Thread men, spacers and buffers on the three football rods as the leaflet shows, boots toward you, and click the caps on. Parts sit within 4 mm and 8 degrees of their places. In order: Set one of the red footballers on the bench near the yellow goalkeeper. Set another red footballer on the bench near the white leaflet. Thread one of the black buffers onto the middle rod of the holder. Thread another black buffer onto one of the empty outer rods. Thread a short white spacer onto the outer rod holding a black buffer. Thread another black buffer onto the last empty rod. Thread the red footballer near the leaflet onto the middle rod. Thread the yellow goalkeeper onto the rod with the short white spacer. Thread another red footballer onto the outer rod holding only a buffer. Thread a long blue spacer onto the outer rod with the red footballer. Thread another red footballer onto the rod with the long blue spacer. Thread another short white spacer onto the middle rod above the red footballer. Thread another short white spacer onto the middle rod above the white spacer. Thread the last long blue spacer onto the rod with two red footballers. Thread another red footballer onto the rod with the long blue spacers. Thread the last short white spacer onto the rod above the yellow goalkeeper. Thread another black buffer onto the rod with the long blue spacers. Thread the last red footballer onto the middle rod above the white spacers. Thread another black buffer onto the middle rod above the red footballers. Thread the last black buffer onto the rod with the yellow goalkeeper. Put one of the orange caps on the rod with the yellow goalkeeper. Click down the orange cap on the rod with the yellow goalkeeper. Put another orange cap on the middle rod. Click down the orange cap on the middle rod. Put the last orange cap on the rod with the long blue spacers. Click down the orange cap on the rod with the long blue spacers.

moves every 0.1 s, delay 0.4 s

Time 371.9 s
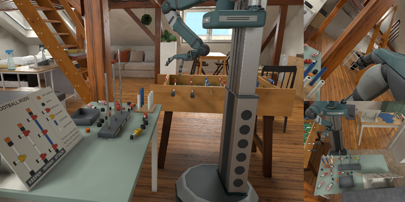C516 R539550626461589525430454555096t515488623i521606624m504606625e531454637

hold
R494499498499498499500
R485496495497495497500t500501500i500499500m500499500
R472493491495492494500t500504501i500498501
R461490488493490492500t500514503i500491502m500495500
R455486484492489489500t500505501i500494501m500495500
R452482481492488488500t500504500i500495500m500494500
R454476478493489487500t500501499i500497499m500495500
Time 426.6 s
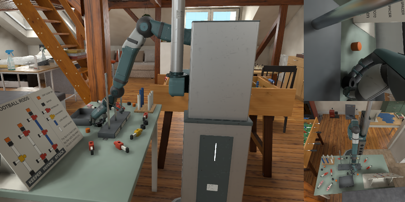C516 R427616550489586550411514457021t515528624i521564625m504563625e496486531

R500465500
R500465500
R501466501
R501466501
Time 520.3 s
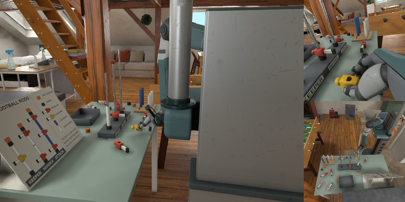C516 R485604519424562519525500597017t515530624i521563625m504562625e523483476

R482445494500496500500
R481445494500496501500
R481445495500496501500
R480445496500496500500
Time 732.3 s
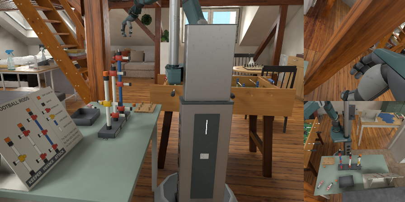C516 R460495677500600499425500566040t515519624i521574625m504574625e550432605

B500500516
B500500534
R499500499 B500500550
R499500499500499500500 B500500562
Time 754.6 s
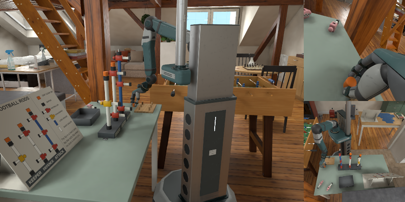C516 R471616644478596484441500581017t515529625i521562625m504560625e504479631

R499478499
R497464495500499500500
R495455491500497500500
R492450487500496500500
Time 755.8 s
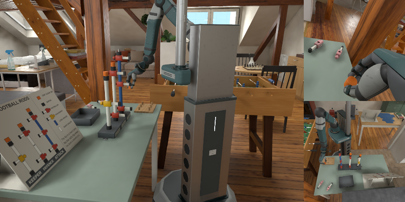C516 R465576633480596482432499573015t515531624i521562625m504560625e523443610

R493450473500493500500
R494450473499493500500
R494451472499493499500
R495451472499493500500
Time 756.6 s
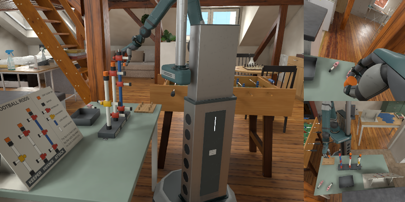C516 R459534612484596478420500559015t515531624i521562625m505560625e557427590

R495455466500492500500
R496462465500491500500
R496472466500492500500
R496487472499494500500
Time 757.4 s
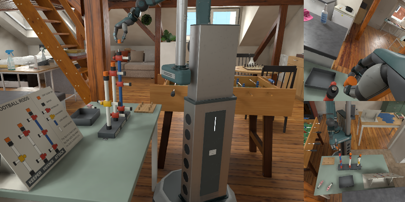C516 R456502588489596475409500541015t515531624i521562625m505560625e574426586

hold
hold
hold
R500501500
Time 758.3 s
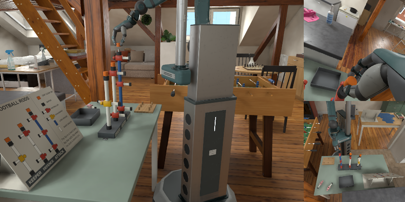C516 R455507584489596474408500538016t515531625i522562626m504560625e571426587

R500505500
R500505500
R500505500
R501505500
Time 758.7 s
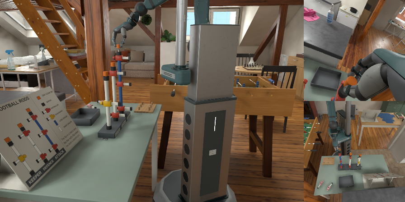C516 R455510584489596474408500538016t515531625i522562626m504560625e570426587

R501505500
hold
hold
hold
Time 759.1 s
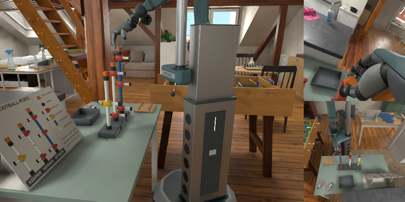C516 R455512584489596474408500538016t515531625i522562626m504560625e569426587

Rt502508498i499494498m500498499
Rt500501500i500499500m500499500
Rt500498500i500502500m500502500
Rt500496500i500504500m500504500
Rt500492500i500509500m500511500
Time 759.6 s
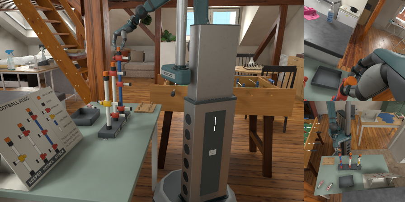C516 R455513584489596474408500538016t515530625i522562626m504560625e569426587

Rt500492500i499509500m500510500
Rt500495500i499505500m500507500
Rt500499500
hold
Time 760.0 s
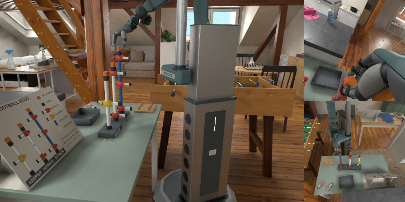C516 R455513584489596474408500538022t515527625i522565626m504563625e569426587

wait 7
R500497500501499500500
R500492500502497499500
R500489499504495499500
R500491499505494499500
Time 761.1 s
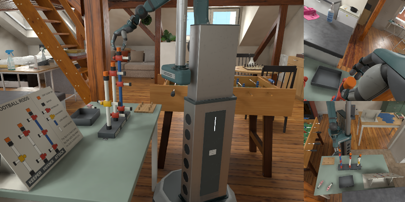C516 R455513584489596474408500538035t515522625i521572626m504572625e569426587

R500494499505493499500
R499496499505493499500
R500497498505493499500
R500498498505493499500
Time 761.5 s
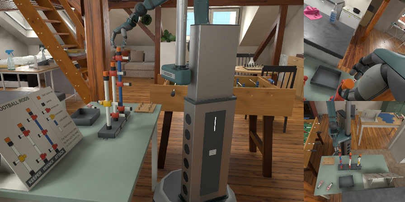C516 R455509584492597478405499532035t515522625i521572626m504572625e570426587

R500498499505493499500
R500498499505493499500
R500499499505493499500
R500499499505493499500
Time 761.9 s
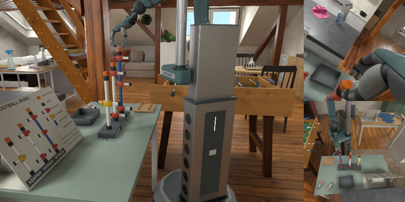C516 R455508584495599485403499522035t515522625i521572626m504572625e570426587

R500499499505493499500
R500499498505493499500
R500500498505493500500
R500500499504494500500
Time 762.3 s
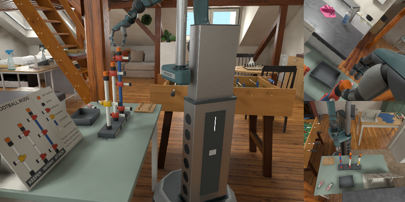C516 R455508584498600492401499512035t515522625i521572626m504572625e569426587

R501500499503496499500
hold
R500500500501499500500
Rt500507500i500494500m500495500
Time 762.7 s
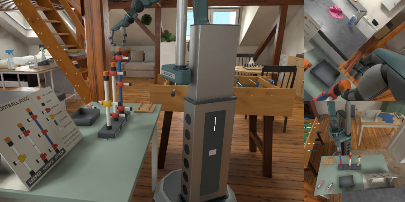C516 R455507583499600499400499502035t515522625i521572626m504572625e568426587

hold
Rt500507500i500494500m500495500
Rt500506500i500493500m500495500
Rt500505500i500494500m500495500
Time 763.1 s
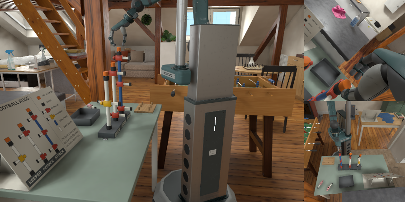C516 R455507583500600500400500500033t515523625i521571626m504571625e568426587

Rt500506500i500493500m500495500
Rt500506500i500494500m500495500
Rm500495500
Rm500495500
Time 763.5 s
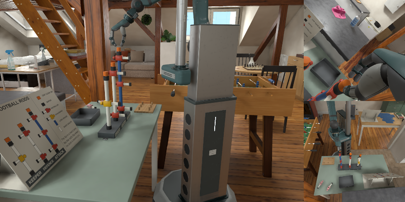C516 R455507583500600500400500500015t515532625i521561626m504563625e568426587

Rt500506498i500496498m500498499
Rt500501500i500499500m500498500
hold
Rt500498500
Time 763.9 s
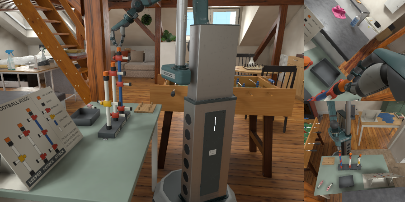C516 R455507583500600500400500500005t515537625i521556626m504557625e568426587

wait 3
R501503499
R501505499
R500506500
R500506500
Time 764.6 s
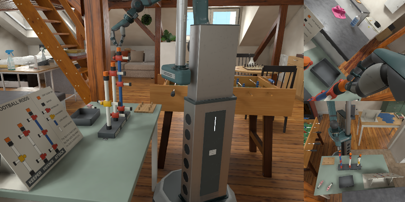C516 R455507583500600500400500500003t515538624i521555626m504556625e568426587

R500507500
R501509500i500501499
R501510500
R502511500
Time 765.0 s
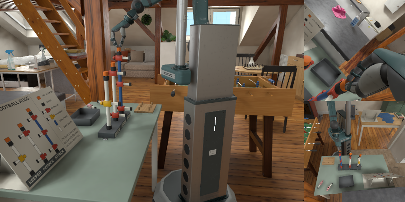C516 R455509583500600500400500500003t515538624i521555626m504556625e567426587

R502513500i500501500
R502516500t500502500
R501518500t500507498i500497499m500499500
R502520500t501513496i500493498m500497499
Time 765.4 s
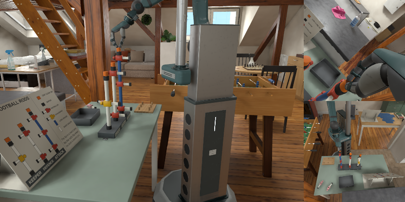C516 R455510583499600500400499500003t515538624i521556625m504555624e567426587

R498501500500500500500t501515495i499492497m500496499
hold
R497501500
hold
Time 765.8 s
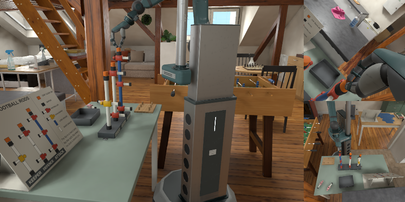C516 R455510583498600500400498500002t515538624i521555624m504555624e567426587

hold
Rt502512495
R498500500500500499500t501496501i501505502m500504502
R498497501500500498500
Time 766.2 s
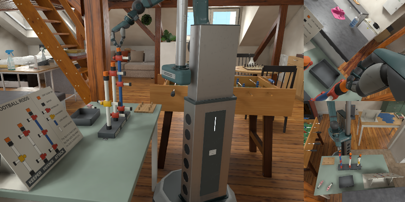C516 R455509583498600500400498500000t515541623i520551623m504551623e568426587

R499495501i501504502
Rt500499501
Rm500501500
R500500500
hold
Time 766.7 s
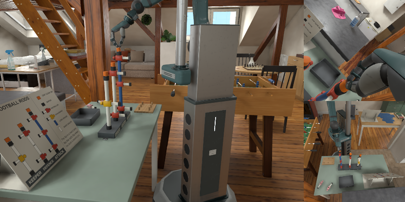C516 R455508583500600500400500500003t515538624i521555625m504555625e567426587

hold
hold
R501502500
R501504499500501499500
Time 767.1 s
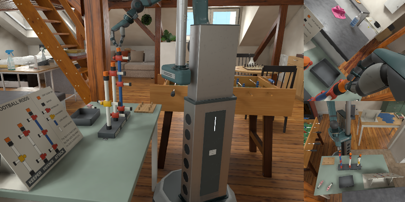C516 R455508583500600500400500500003t515538625i521556625m504556625e567426587

R501506499
R500506500500500500500
R500506500
R501508500t500500499
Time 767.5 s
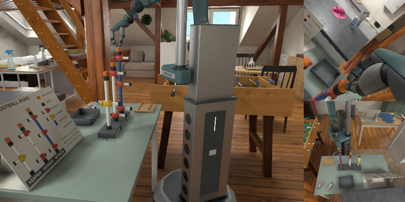C516 R455509583500600500400500500003t515538625i521556625m504556625e567426587

R500510500
R500512500
R501514500m500501501
R501516500
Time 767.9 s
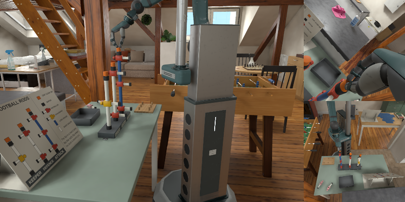C516 R455510583500600500400500500003t515538625i521556625m504556625e567426587

R501518500
R501521500m499502502
R501523500i500502501
R498501500500500500500
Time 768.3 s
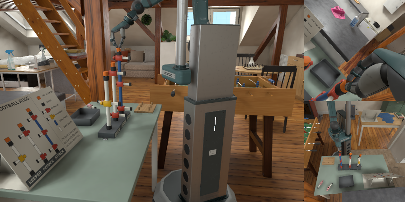C516 R455510583498600500400498500003t515537624i521555625m504555624e567426587

Rt500501501m500503503
R497502500500500500500t500501501
Rm501500500
Ri500499500m500499499
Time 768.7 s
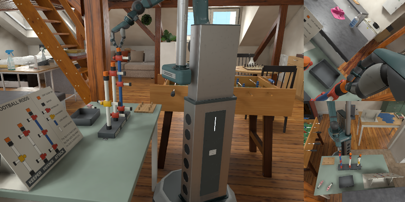C516 R455510583498600500400498500003t515537624i521556625m504555625e567426587

hold
Rt500503499m500499499
R499504500t500504499m500499499
R499507500m500498499
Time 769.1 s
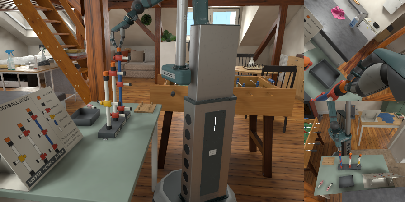C516 R455510583498600500400498500006t515536625i521557626m504557627e567426587

R499510500
R499512500t501505499
R499515500t501505499m501497499
R498517500t501505498
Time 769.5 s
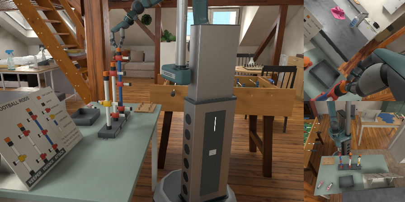C516 R455510583498600500400498500005t515536625i521556626m504557626e567426587

R498519500m501496498
R498521500
R498523500
R498524500t501506499i500500499m500495498
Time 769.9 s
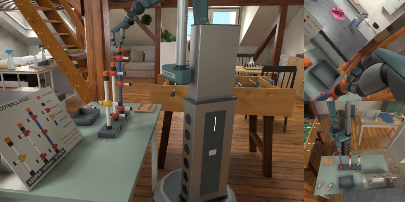C516 R455510583497600500400497500005t515537625i521556626m504558626e566426587

hold
Rm500494498
hold
Rt501506499m500493497
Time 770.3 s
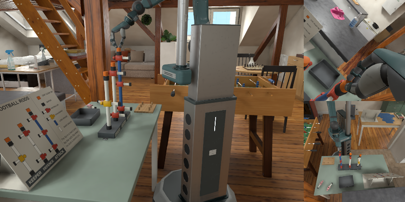C516 R455510583497600500400497500005t515537624i521556626m504558626e566426587

hold
R497519500t501507500i500499500m501492497
R497509500
R498501499m501491496
R498494498t501505499m500492496
R501483496500499500500t500501498i500505500m500498496
R503470492500498499500t501503498i500503501m500500499
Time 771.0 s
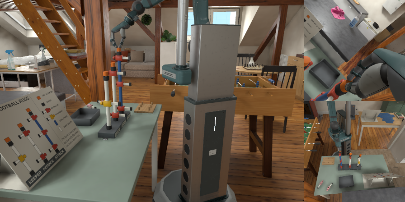C516 R455510583498600500400498500005t515537625i521556625m504558626e567426587

R506462487500497499500t499487500i500511500m500515502
R508457483500495499500t499482501i500515501m500514503
R511455479500494499500t499485501i500511500m500515502
R513455476500494499500t500485500i500513500m500515501
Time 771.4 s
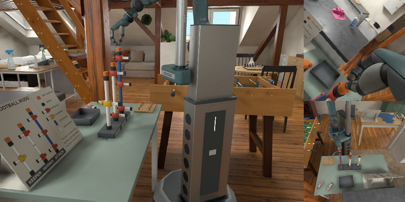C516 R456501581500600500400500498002t516539624i521559626m504554623e569426587

R513459477500494499500t500492500i500506500m500509500
R513464479500494500500t500489500i500511500m500513500
R512472482500495501500t500493500i500505500m500506500
R510480487t500483500i500516500m500516500
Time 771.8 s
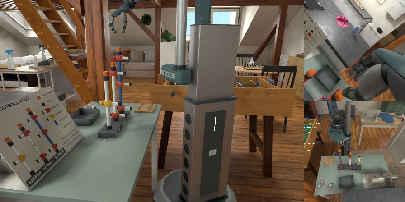C516 R459485573501600500400501491034t515523625i521572626m504571625e575426587

R506489492499498500500t500476499i500524499m500524500
R502496496t500477498i500523498m500523500
Ri500513498
R500501499500500500500
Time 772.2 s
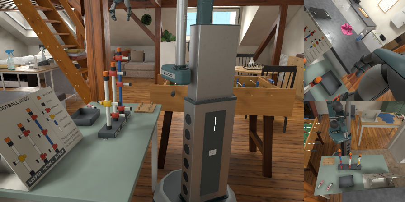C516 R464471566500600500401500484065t515507625i521587626m504587626e579427588

hold
hold
hold
hold
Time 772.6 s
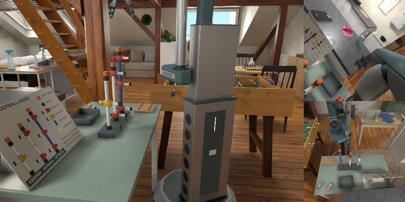C516 R464471566500600500401500484096t515489623i521605624m504606626e580427588

hold
hold
hold
hold
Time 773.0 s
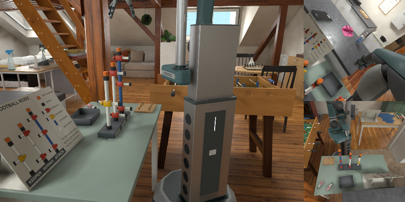C516 R464471565500600500401500484096t515488623i521606624m504606626e579427588

hold
hold
hold
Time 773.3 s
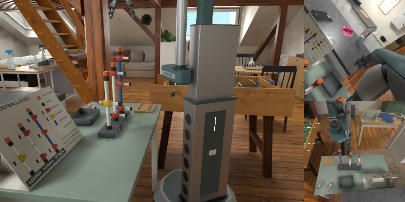C516 R464471565500600500401500484096t515488623i521606624m504606626e579427588

hold
hold
hold
hold
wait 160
done
